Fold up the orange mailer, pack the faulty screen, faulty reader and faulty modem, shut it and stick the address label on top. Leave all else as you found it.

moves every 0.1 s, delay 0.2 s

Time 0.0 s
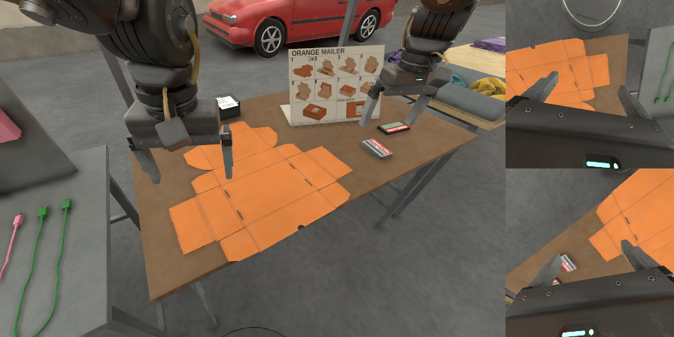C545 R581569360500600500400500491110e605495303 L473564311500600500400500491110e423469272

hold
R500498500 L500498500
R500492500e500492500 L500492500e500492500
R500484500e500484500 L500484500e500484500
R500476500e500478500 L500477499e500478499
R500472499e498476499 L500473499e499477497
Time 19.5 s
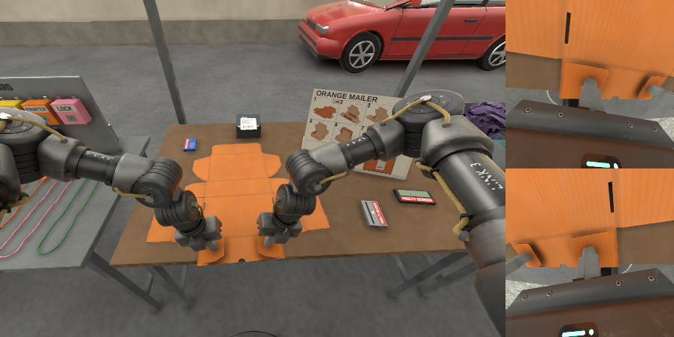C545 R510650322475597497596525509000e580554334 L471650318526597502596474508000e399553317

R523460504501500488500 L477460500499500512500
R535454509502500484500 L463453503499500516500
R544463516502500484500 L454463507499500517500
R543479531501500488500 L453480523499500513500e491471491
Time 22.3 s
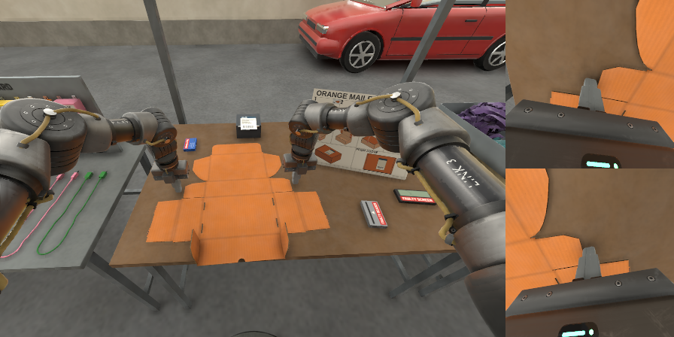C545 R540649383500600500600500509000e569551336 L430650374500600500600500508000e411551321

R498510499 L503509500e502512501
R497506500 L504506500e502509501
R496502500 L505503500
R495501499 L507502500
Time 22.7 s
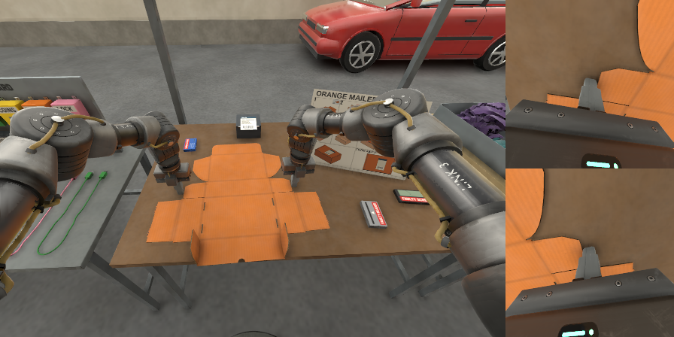C544 R539653383500600499600500509000e568554336 L431653374500600500600500508000e412555322

R496498500 L507500501
R498494500 L506495501
R497488500 L506489501
R495483499 L507483500
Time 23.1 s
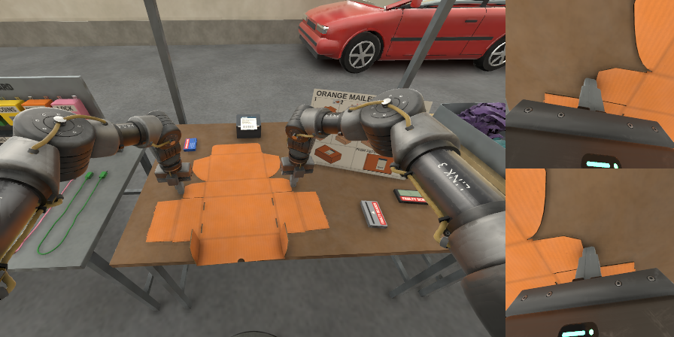C545 R539652383501600500600499508000e567553336 L432653374499600500600501508000e413555322

R492479499 L509480500
R490482499 L509481500
R492489500
L504497500
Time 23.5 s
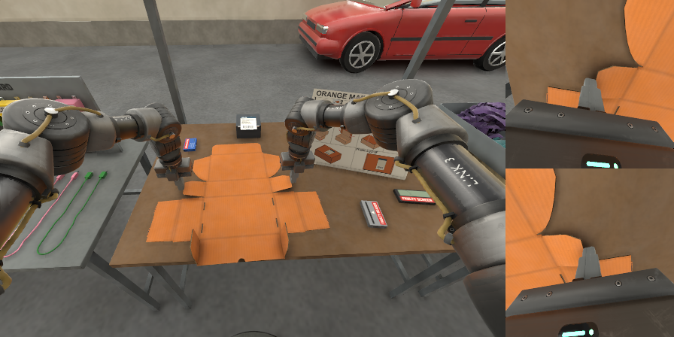C544 R537645383501600500600499508000e567548336 L433645374499600500600501508000e413550322

hold
hold
R503509500 L497509500
R508517501 L492517499
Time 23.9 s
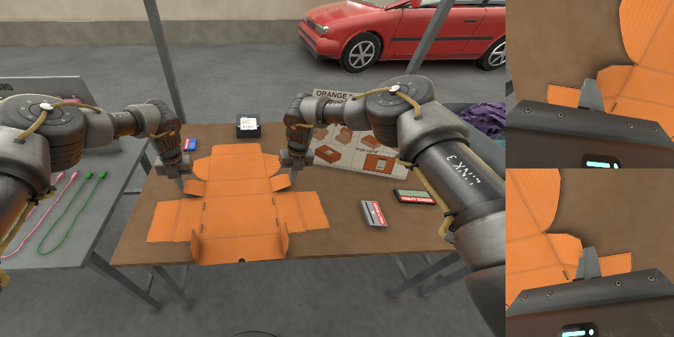C545 R537644383501600500600499508000e567548336 L434644374499600500600501508000e413549322

R508522501 L492521499
R504518501 L496518500
R499510499 L502510500
R495501499 L506501500
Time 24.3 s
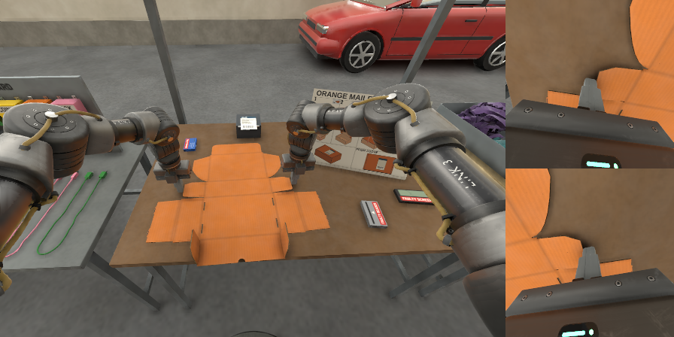C545 R539651383500600499600500509000e568553335 L431651374500600500600500508000e412554321

R495492499 L508491501500500500500
R493486499 L508486501
R490481499 L511481501
R487479499 L514480501
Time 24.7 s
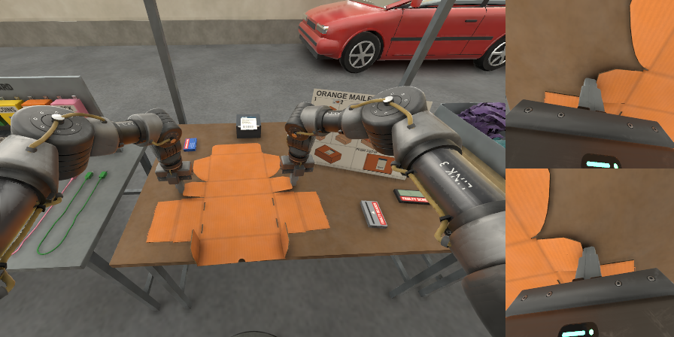C545 R538649383500600500600500508000e567551336 L433649374500600500600501508000e414553322

R482480498 L518480501
R478482498 L522483502
R472487497 L528487502
R467491497 L532491503
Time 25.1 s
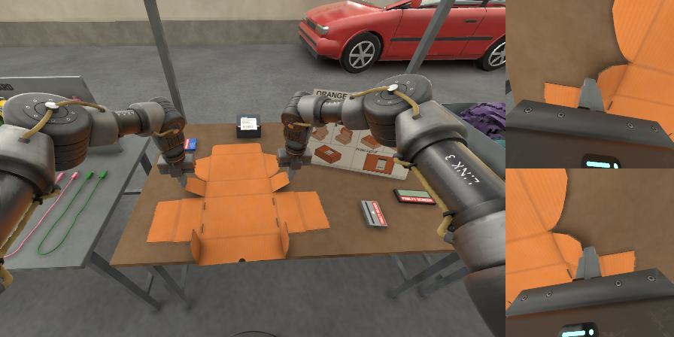C544 R533641383501600500600499508000e564546336 L438641375499600500600501508000e416548323

R467496497500500503500 L533496503500500497500
R468497498500500505500 L532497503501500495500
R470502496499500510500 L530502502501500490500
R472507497499500514500 L528507502501500486500
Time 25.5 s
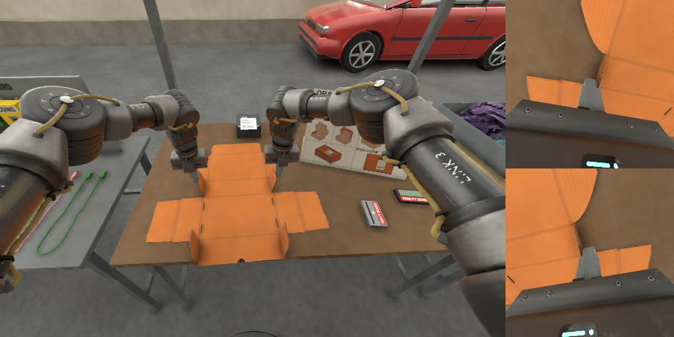C545 R519638381497600500600503508000e557545335 L451638375503600500600497508000e423547323

R476512498499500516500 L523512503501499484500
R478516499499500514500 L522516502501500486500
R482518498499500509500 L517518501501500491500
R487518498 L514518500
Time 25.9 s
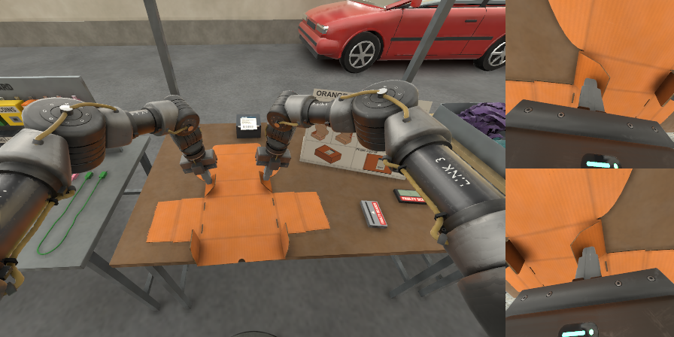C545 R509642380478597498597523508000e561552336 L461643376522597501597478508000e419553323

R491517499 L509517500
R495514500 L506514500
R498509500 L502509501
R501500500 L499500500500500501500
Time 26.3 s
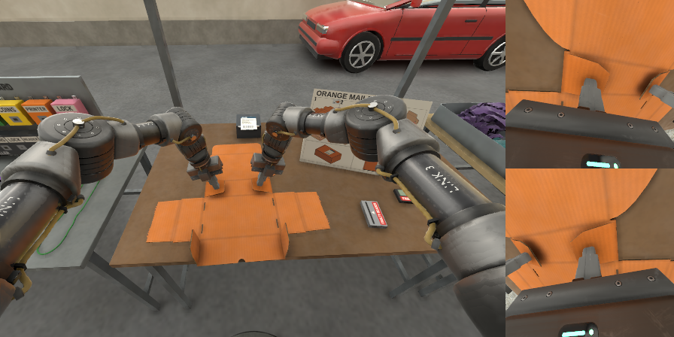C545 R505649380475597498596526508000e559556336 L466649377526597502596474508000e421558323

R511479501500500494500 L489480499500500506500
R525459501501500488540 L477460497499500512540
R538453497502500484540 L463453491499500516540
R549463491502500484540e516458497 L453462483498500516540
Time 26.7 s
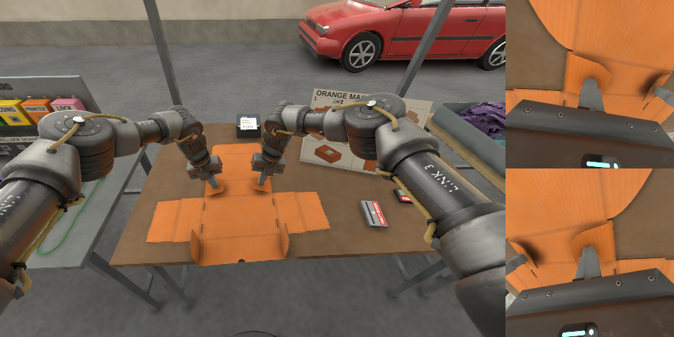C545 R509642380482598498598518508000e559551335 L461643376518598501598482508000e422552323

R553479483501500489540e533470496 L449479474499500511540e465472492
R555493475500500494540 L450493466499500505540
R555503468499500499540 L452503458499500501540
R550510463499500501540 L457509455500500499540
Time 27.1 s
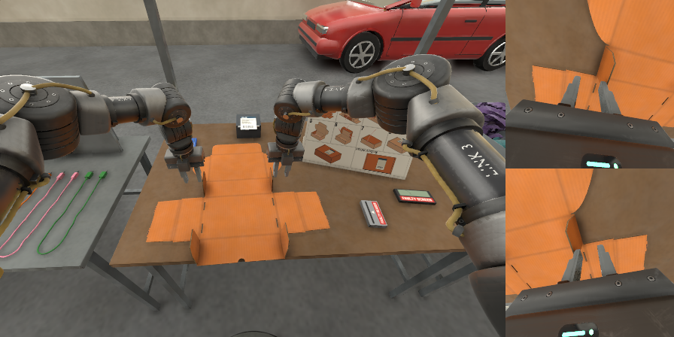C545 R530632374498600500600502509044e572538334 L442633367502600500600498508049e408541319

R545517460499500502532 L462517453500500498500
R538525461499500502500 L469525455500500497500
R525532473499500502500 L481533469
R512535486 L490534484
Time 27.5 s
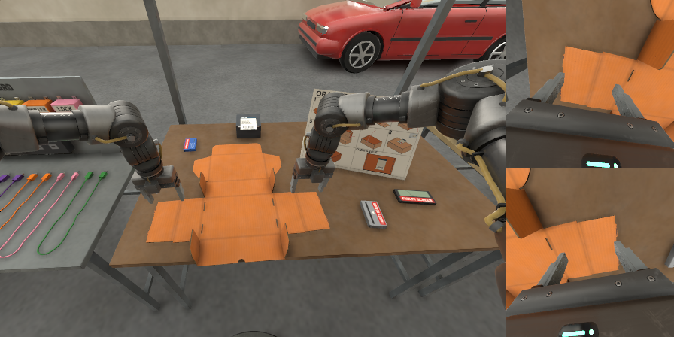C544 R548639359496600500600504509090e597541329 L426639349504600501600496508089e384544310

R503523496 L498523495
R501510499 L499510499
hold
hold
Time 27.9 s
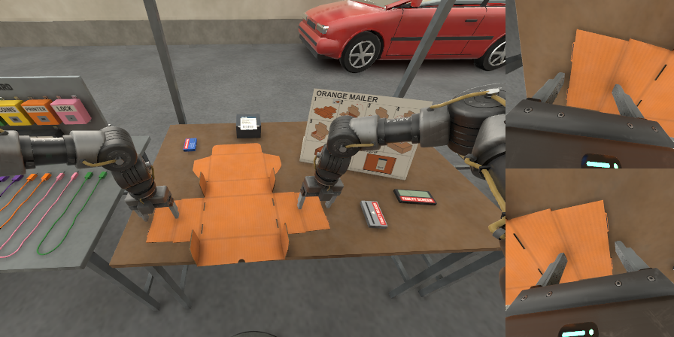C545 R552648354495600499599505508090e600547327 L424649343505600500600495508089e380550307

R500499500
hold
R500499501 L501499500
L501497500
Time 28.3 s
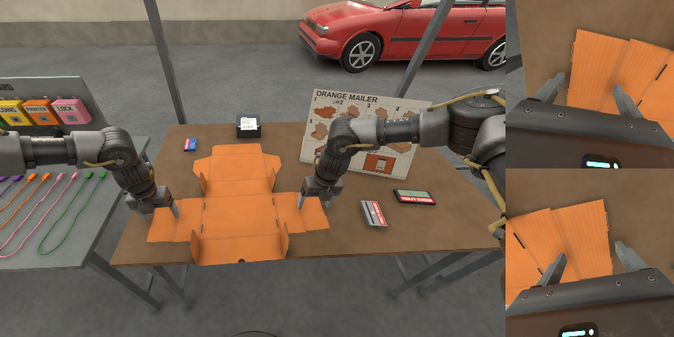C545 R552648355495600499599505508090e600547328 L424649344505600500600495508089e380550308

R500498499
L500499500
hold
hold
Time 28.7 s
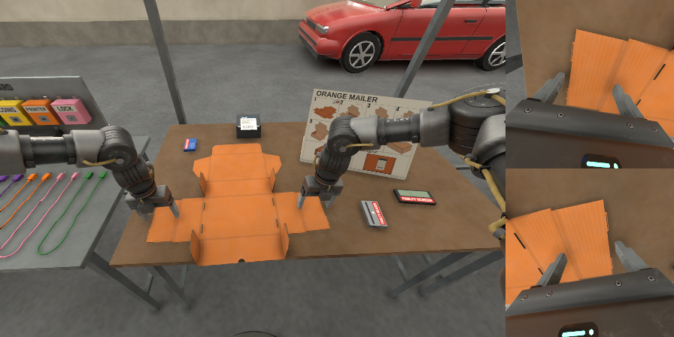C545 R552648355495600499599505508090e600547328 L424648344505600500600495508089e381549308

R499507499 L502507500
R497513497 L504513500
R496513497e495505503 L504513499499501500500
R496508499 L503508500
